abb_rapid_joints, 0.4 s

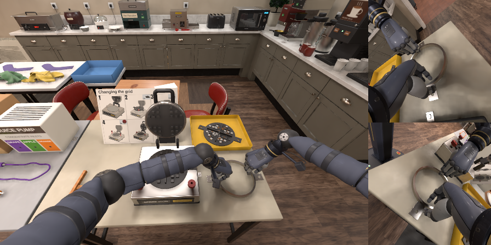R joints 40 61 -59 84 102 -70 -89, 447 -344 825, 1 -10 -99, -14 99 -10, 8, tips 15 30 124, 15 63 125, 6 44 74, -10 40 66, -21 39 59. L joints 50 -1 -79 77 53 -60 -10, 424 -177 825, -1 10 -99, -14 98 10, 8, tips 15 -30 125, 15 -63 125, 6 -44 74, -10 -40 66, -22 -39 59. Torso joints 750. Base. Camera 132 -5 1465, 72 -5 -69, -6 -100 0
T_ROB_R: MoveAbsJ [39.6,61.5,-58.5,84.5,101.7,-70.1,-88.7], vmax, fine, tool0;
T_ROB_R: g_MoveTo 7.8;
T_ROB_R: Set_thumb [14.9,30.5,124.1];
T_ROB_R: Set_index [15.2,62.9,125.3];
T_ROB_R: Set_middle [6.2,43.7,74.2];
T_ROB_R: Set_ring [-10.0,40.3,66.0];
T_ROB_R: Set_little [-21.5,39.0,59.4];
T_ROB_L: MoveAbsJ [49.7,-0.6,-78.6,77.3,53.3,-59.9,-9.8], vmax, fine, tool0;
T_ROB_L: g_MoveTo 8.0;
T_ROB_L: Set_thumb [14.9,-30.2,124.6];
T_ROB_L: Set_index [15.4,-62.7,125.4];
T_ROB_L: Set_middle [6.3,-43.6,74.3];
T_ROB_L: Set_ring [-10.1,-40.4,65.9];
T_ROB_L: Set_little [-21.5,-39.4,59.5];
Set_torso [749.5];
Set_base [0.0,0.0,0.0];

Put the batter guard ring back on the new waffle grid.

T_ROB_R: MoveAbsJ [39.0,60.6,-58.7,83.0,101.5,-69.6,-89.8], vmax, fine, tool0;
T_ROB_R: g_MoveTo 0.0;
T_ROB_R: Set_thumb [15.0,37.1,124.1];
T_ROB_R: Set_index [16.5,55.4,125.5];
T_ROB_R: Set_middle [6.1,43.6,73.8];
T_ROB_R: Set_ring [-10.0,40.3,66.1];
T_ROB_R: Set_little [-21.3,39.1,59.5];
T_ROB_L: MoveAbsJ [49.1,-1.0,-78.9,75.8,53.4,-58.9,-11.1], vmax, fine, tool0;
T_ROB_L: g_MoveTo 0.3;
T_ROB_L: Set_thumb [15.0,-39.5,124.7];
T_ROB_L: Set_index [16.5,-55.0,125.6];
T_ROB_L: Set_middle [6.2,-43.4,74.3];
T_ROB_L: Set_ring [-10.2,-40.4,65.7];
T_ROB_L: Set_little [-21.3,-39.4,59.5];
